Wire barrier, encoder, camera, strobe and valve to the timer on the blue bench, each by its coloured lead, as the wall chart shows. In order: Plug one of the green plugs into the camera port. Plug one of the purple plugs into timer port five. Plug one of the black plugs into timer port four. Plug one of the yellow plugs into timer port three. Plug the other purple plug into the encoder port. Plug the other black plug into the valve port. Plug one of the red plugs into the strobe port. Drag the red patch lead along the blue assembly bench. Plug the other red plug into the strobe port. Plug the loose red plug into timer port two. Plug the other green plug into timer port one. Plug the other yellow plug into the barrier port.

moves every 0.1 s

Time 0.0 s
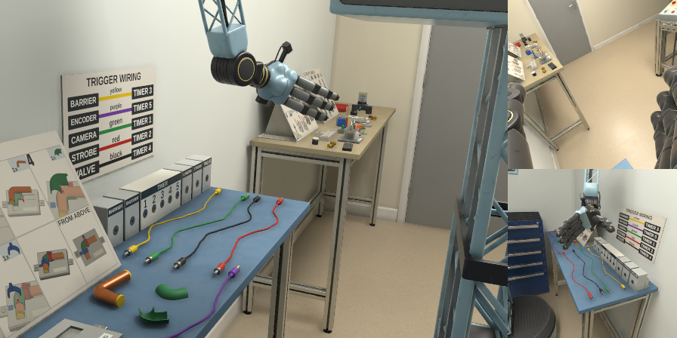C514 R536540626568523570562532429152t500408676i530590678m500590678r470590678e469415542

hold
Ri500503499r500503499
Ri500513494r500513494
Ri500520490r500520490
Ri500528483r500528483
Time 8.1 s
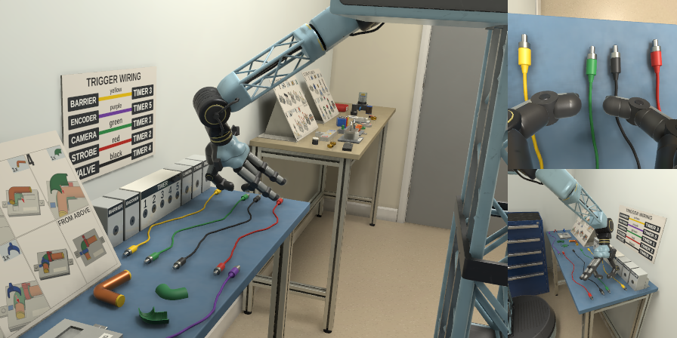C514 R495611620529588539591488460022t500476658i530622660m500522660r470619662e568479592

Rr500503497
Rr500503497
Rr500503497
hold
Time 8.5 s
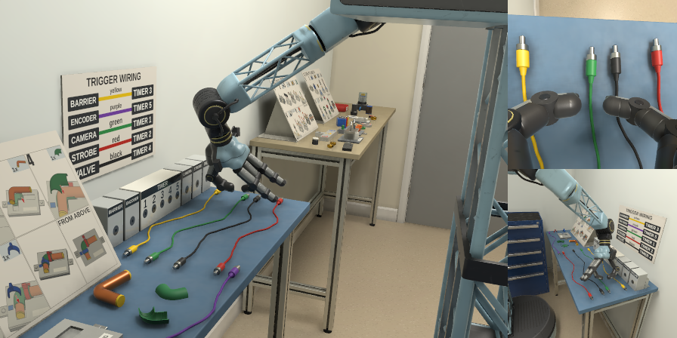C514 R495611620529588539591488460022t500476658i530622660m500522660r470616664e567480591

R502504502500499500500r500505496
R505511505
R507515507500499500500
R506515508500499500500r500505496
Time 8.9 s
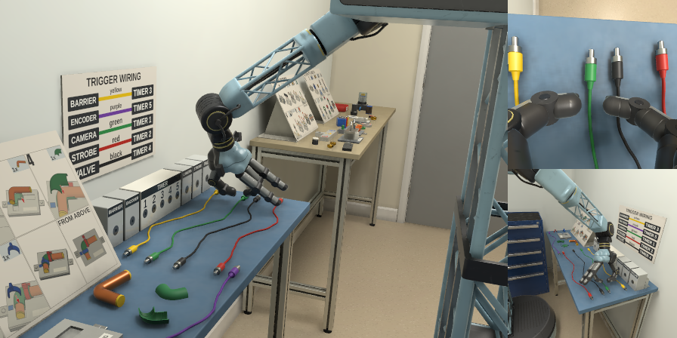C514 R497616623528588539591488461022t500476658i530622660m500522660r470620661e567482591

R505510509r500505496
R504506509
R503502509e503503499
R503502506r500502498
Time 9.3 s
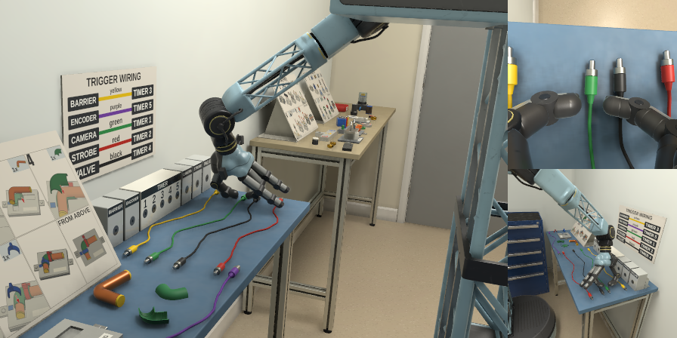C514 R499618626528588539591488461022t500476658i530622660m500522660r470623659e568483590

R502503504
R501506502
R500506501
hold
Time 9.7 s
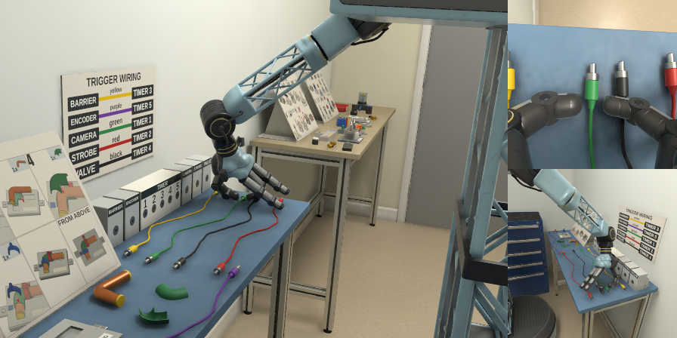C514 R499620627528588539591488461022t500477657i530622660m500522660r470623659e568484590

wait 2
R501503500t500499501
R501504500
R501504500t500499502
hold
Rt500498503
R501504499
hold
Rt500501502i500503497m500497500r500502498
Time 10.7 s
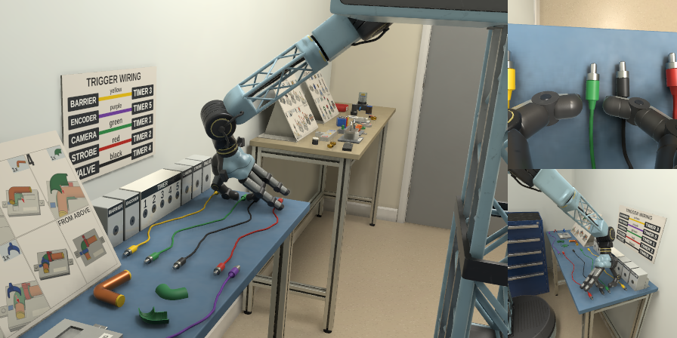C514 R499620627528588539591489461021t500477656i530622660m500521660r470623659e568484590

Rt500503501m500495500
hold
Rt500503501m500495500
Rt500502502m500495500
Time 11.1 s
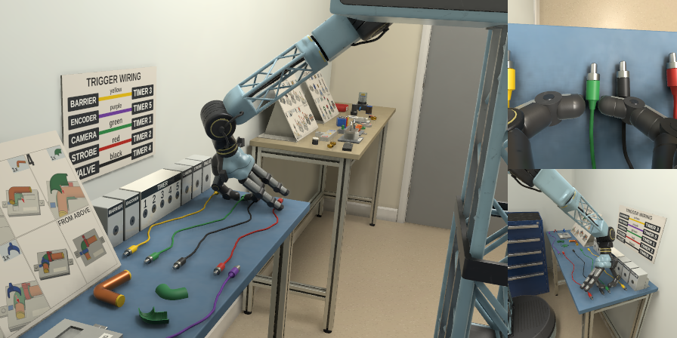C514 R499620627528588539591489461012t500481656i530621660m500516660r470622659e568485590

Rt500502502m500495500
Rt500502502m500495500
Rt500502501m500495500
Rt500499501i500503497m500498499r500502498
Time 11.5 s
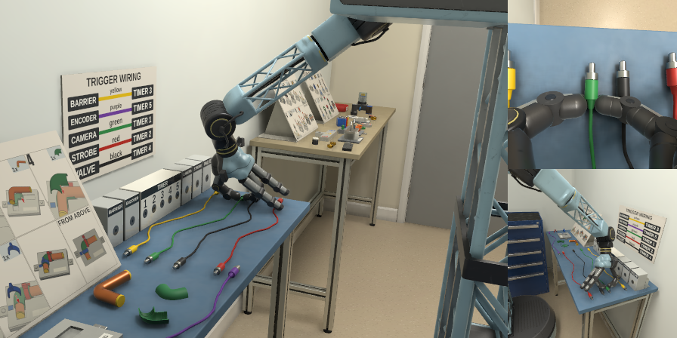C514 R499620627528588539591488461008t500482657i530621660m500513661r470622659e568485590

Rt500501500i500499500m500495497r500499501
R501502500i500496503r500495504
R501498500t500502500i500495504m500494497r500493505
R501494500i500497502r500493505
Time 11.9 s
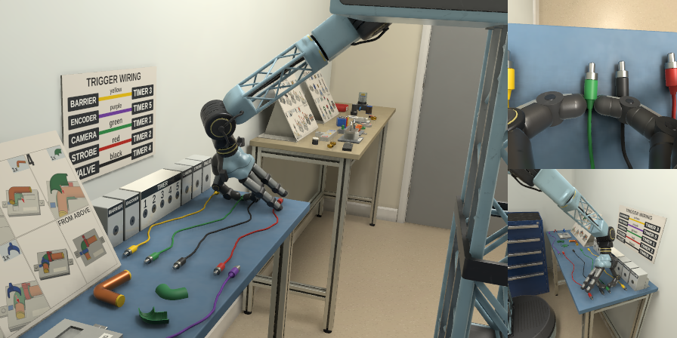C514 R499619627528588539591488461007t500481657i530613667m500512660r470616664e568484590

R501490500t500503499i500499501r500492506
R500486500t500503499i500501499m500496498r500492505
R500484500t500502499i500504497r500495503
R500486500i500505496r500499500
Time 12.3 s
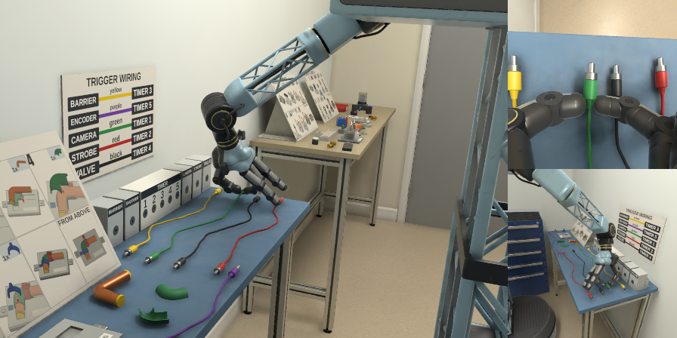C514 R499614627528588539591488461007t500481658i530610669m500512660r470608670e569481591

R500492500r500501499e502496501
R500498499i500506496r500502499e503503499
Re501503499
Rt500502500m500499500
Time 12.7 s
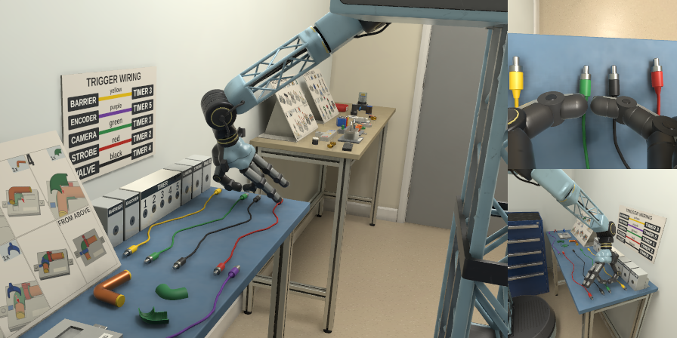C514 R499613627528588539591488461002t500483657i530615665m500508659r470610668e570480591

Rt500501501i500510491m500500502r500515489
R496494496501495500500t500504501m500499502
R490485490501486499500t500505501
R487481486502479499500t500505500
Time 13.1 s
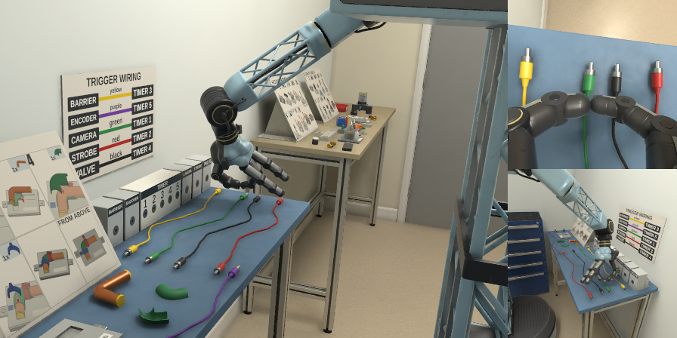C514 R497609625524587543595487473000t500486658i530624658m500508661r470622659e570477592

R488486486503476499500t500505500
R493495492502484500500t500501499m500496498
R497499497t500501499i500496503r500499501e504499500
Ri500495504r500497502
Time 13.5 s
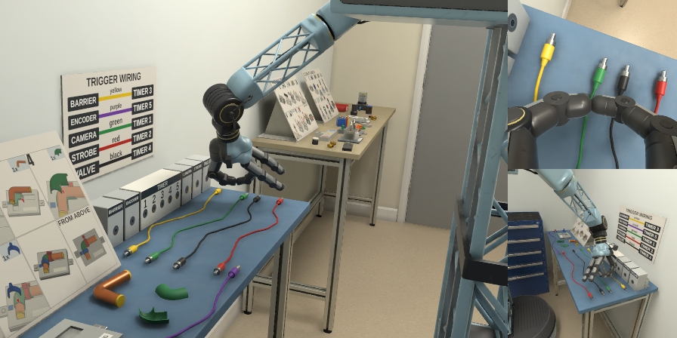C514 R494607622516586549599488490000t500487658i530622659m500507661r470622660e571471593

Ri500495504r500496503
Ri500496503r500497503
R501503498499505500500t500499499i500499501m500500498r500500501
R502507497498512500500t500494500i500503498m500507499r500503497
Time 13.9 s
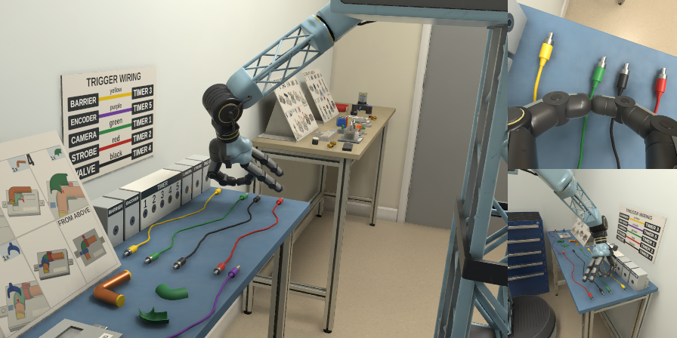C514 R494608622518586547598488486000t500487658i530619661m500508660r470620662e571472593

R502512496498517500500t500490500i500505497m500513500r500505495
R502514496498518501500t500490500i500505496m500513500
R502511497498512501500r500505496
R501505499499505500500m500504500
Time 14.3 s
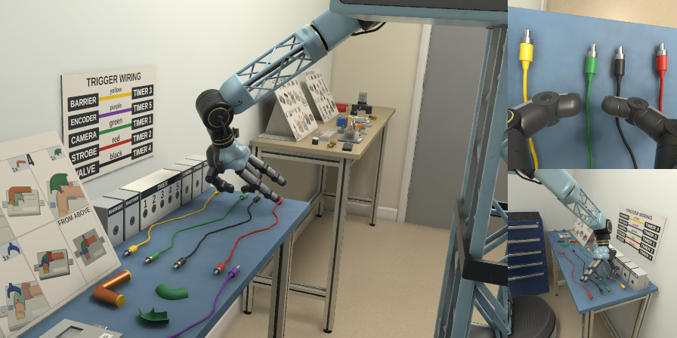C514 R495612620526588540594488467021t500477658i530624657m500521660r470620661e568479592

Rr500505496
Rr500504496
hold
hold
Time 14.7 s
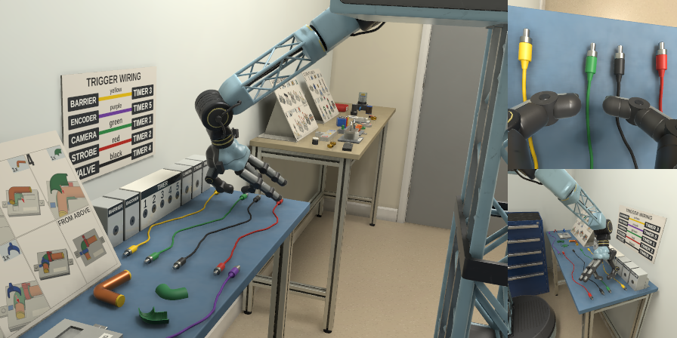C514 R495612620526588540593487467022t500476657i530624657m500521660r470624657e568479591

R502506505500503500500
R504513510500506500500e499514496
R504516512
R504513511
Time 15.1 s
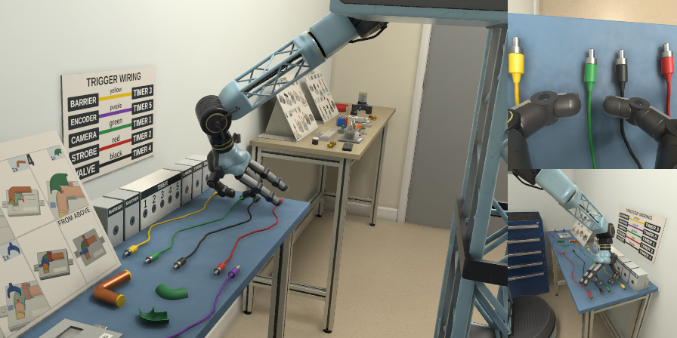C514 R497617624528588539592487462022t500476658i530624657m500521660r470625657e567483590

R504508509
R504504509
R504502508
R503502506
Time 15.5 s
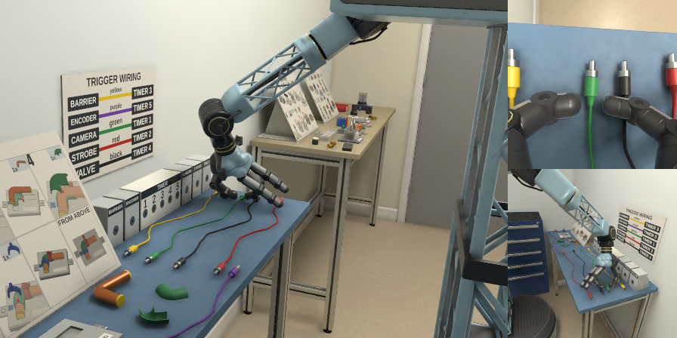C514 R498619627528588539592487462022t500476658i530624657m500521660r470625657e567484590

R502503503
R501504503
hold
Rt500500501
hold
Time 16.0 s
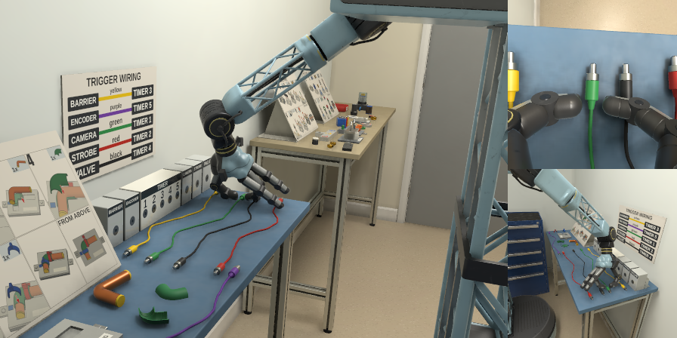C514 R498620628528588539592488462021t500477656i530624657m500521660r470625657e567484590

Rt500499502
hold
Rt500502502m500497501
Rt500504501m500496500
Rm500495500
Rt500503501m500495500
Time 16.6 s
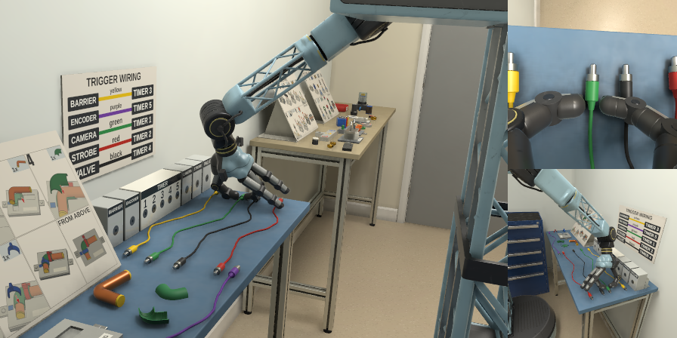C514 R498620628528588539592488462014t500480657i530624657m500517660r470625657e567484590

Rt500502501m500495500
Rt500502501m500495500
Rt500503501m500495500
Rt500499501m500499500
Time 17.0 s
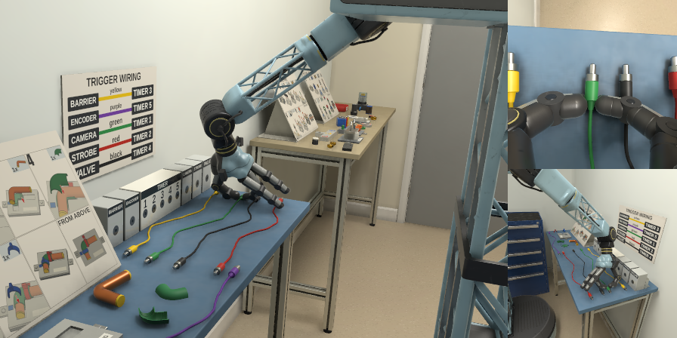C514 R498620628528588539592488462008t500482658i530624657m500513661r470625657e567484590

Rt500500499i500498502m500497498r500497503
Rt500501499i500493506m500495497r500493506
R501501500i500493506m500496497r500493506
R500497500t500503500i500492506m500495498r500492506
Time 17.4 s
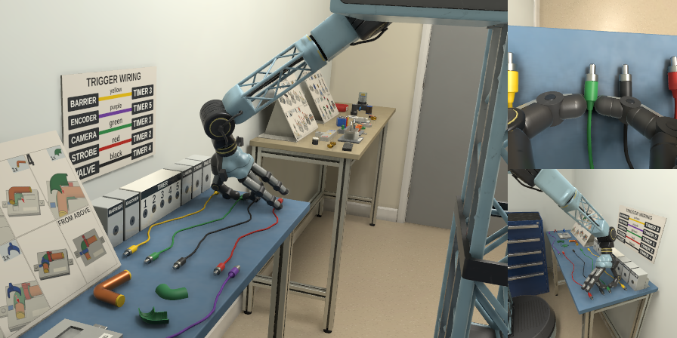C514 R499620628528588539592488462008t500481657i530618662m500513660r470619662e567484590

R500493500i500492506r500492506
R500490500i500492506r500492506
R500487499t500502499i500492505m500496498r500492505
R500484499i500495503r500495503
